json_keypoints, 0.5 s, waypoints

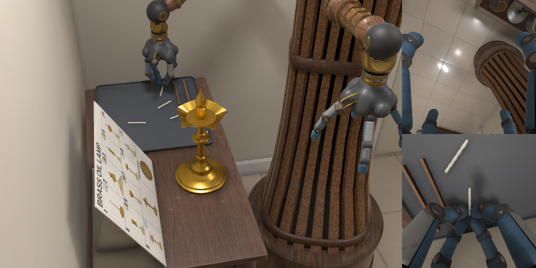R -17 -659 51, 0 0 -100, -67 -74 0, 15, tips 0 -17 179, 17 0 179, 0 17 179, -17 0 179. L 533 -13 290, 0 0 -100, 0 -100 0, 195, tips 0 110 179, 110 0 179, 0 -110 179, -110 0 179. Base. Camera 1589 -261 1134, -76 -12 -63, -15 99 0
{"right": {"points": [-16.8, -658.3, 170.7, -5.5, -645.9, 50.6, -28.9, -671.4, 50.8], "thumb": [0.0, -17.1, 178.9], "index": [16.9, -0.2, 178.5], "middle": [0.2, 17.1, 179.2], "ring": [-17.3, 0.1, 178.6]}, "left": {"points": [532.8, -13.1, 409.6, 532.5, -120.5, 289.3, 532.6, 94.9, 289.8], "thumb": [0.0, 109.7, 178.9], "index": [109.8, 0.0, 178.8], "middle": [0.0, -109.8, 178.8], "ring": [-109.8, 0.0, 178.8]}, "base": [0.0, 0.0, 0.000]}

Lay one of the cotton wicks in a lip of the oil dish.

{"right": {"points": [-15.8, -660.3, 140.5, -4.8, -647.6, 20.5, -27.9, -673.4, 20.6], "index": [17.2, -0.2, 178.7], "middle": [0.2, 17.4, 179.4], "ring": [-17.6, 0.1, 178.8]}, "left": {"points": [532.9, -13.0, 409.5, 532.8, -120.6, 289.3, 532.8, 94.8, 289.7]}}
